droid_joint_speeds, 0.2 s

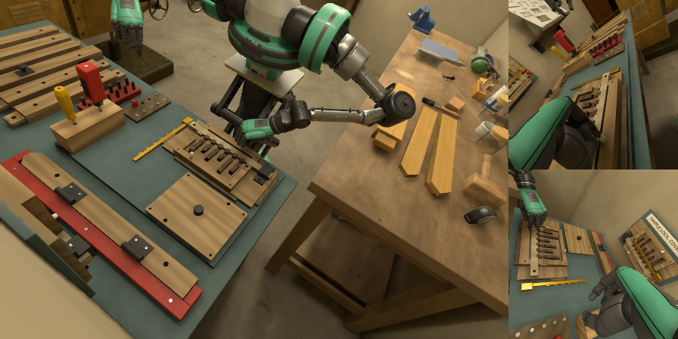R joints 118 81 -94 125 106 -64 -5, 417 -207 1069, 0 1 -100, 64 77 1, 9, tips 15 30 124, 16 64 126, 6 43 74, -10 40 66, -22 39 59. L joints -14 72 0 140 76 -45 -19, 337 156 880, 7 -13 -99, -50 85 -15, 0, tips 21 -44 80, 17 -51 125, 6 -43 74, -10 -40 66, -23 -39 60. Torso joints 250. Base. Camera 907 410 1515, -61 -20 -77, -54 82 21

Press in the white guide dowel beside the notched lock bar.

[0.00, 0.00, 0.00, 0.00, 0.00, 0.00, 0.00, 0.91, 0.000, 0.000, 0.000, 0.000, 0.000, 0.000, 0.000, 0.000, 0.000, 0.000, 0.000, 0.000, 0.000, 0.000, 0.000, -0.01, 0.00, 0.01, 0.00, 0.00, 0.00, 0.00, 1.00, 0.000, 0.000, 0.000, 0.000, 0.000, 0.000, 0.000, 0.000, 0.000, 0.000, 0.000, 0.000, 0.000, 0.000, 0.000, 0.000, 0.000, 0.000, 0.00]
